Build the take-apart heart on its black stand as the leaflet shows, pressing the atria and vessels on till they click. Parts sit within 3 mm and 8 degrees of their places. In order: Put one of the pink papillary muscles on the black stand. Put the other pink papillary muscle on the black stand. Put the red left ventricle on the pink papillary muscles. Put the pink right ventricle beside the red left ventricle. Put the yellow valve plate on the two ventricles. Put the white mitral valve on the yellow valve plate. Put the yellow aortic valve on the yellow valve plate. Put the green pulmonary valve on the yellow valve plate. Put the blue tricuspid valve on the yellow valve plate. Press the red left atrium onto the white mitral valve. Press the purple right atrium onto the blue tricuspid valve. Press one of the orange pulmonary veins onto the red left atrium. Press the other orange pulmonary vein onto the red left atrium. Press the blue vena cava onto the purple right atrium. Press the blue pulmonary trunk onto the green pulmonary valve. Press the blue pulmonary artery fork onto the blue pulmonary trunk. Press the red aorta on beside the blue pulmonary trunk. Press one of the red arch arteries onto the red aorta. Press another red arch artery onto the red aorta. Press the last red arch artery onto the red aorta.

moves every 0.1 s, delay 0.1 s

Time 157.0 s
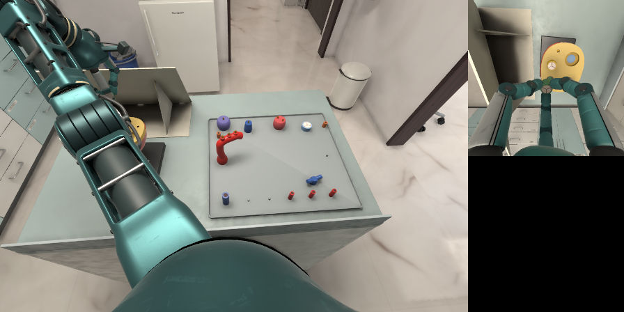C554 R417598373503600499457501410015t500485652i514508652m486508651e445570311 E495554

R490533495
R497526499
R500518500
R501509500
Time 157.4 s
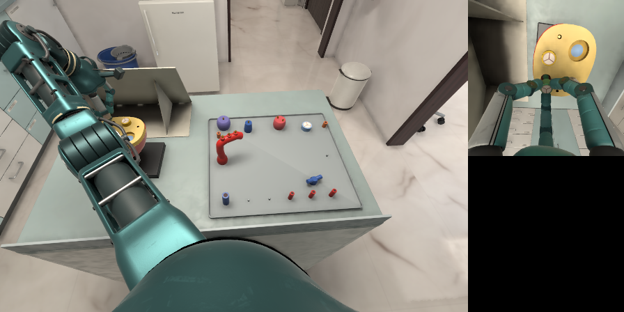C554 R409614369502600499462500407015t500485652i514508652m486508651e443578307 E495554

hold
hold
R500502500
R500504501
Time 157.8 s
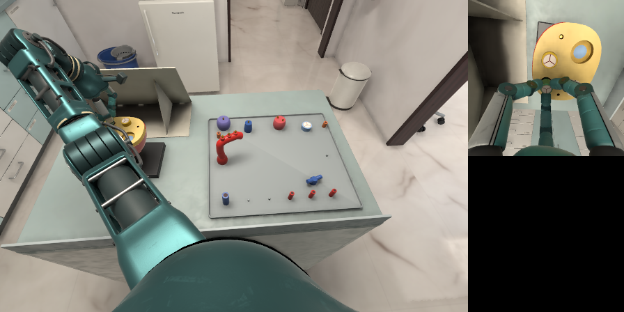C554 R409616369502600499462500407015t500485652i514508652m486508651e444580307 E495554

R500504500i477488486m523488485
R500503500
R500503500
R500503500
